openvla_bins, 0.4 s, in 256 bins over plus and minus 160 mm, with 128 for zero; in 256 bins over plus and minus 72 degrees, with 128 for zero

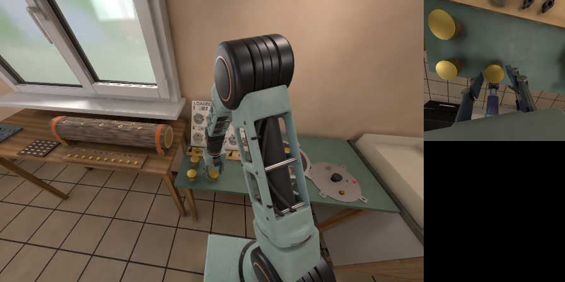R 11 169 753, 0 71 71, 95 -23 23, 64. Base. Camera 724, 0 -70 -71

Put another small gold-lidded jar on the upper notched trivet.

128 132 133 128 128 128 118 128 128 128
